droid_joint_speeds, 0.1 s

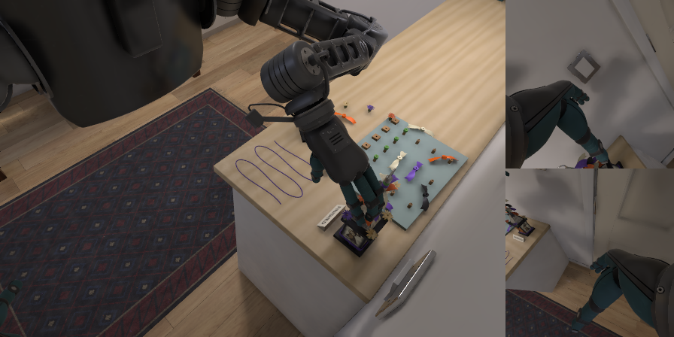R joints 24 122 -41 132 128 -45 14, 310 -353 1115, -44 39 -81, 89 10 -44, 96, tips 15 -12 123, 21 106 124, 4 106 125, -13 107 122. L joints 63 41 -63 131 30 -96 58, 490 101 1154, 23 12 -97, -96 20 -20, 96, tips 15 12 123, 21 -106 124, 4 -106 125, -13 -107 122. Torso joints 451. Base. Camera 602 -217 1612, -44 43 -79, 69 72 1

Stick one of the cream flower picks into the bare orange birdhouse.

[0.04, 0.04, -0.07, 0.03, 0.02, 0.00, -0.04, 0.00, 0.000, 0.000, 0.000, 0.000, 0.000, 0.000, 0.000, 0.000, 0.000, 0.000, 0.000, 0.000, -0.02, -0.01, -0.01, 0.04, -0.01, -0.03, 0.03, 0.00, 0.000, 0.000, 0.000, 0.000, 0.000, 0.000, 0.000, 0.000, 0.000, 0.000, 0.000, 0.000, 0.000, -0.005, 0.301, 0.00]
